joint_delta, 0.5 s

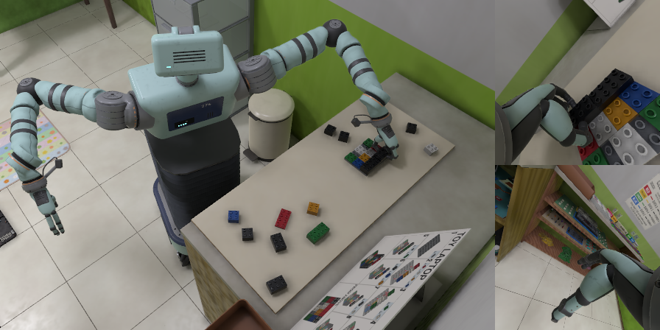R joints -56 50 66 134 107 -63 11, 264 -498 823, 0 0 -100, 100 0 0, 81, tips 13 -10 103, 18 89 104, 3 90 105. L joints 127 126 -120 112 -120 54 -158, 473 532 848, 1 0 -100, -95 -31 -1, 16, tips 14 -19 91, 14 -58 92, 5 -37 53. Torso joints 111. Base. Camera 1049 -216 1892, -55 24 -80, 41 91 0

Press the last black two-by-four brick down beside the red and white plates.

L497499499500500496503499t500501500i500499500m500501500 B500500500
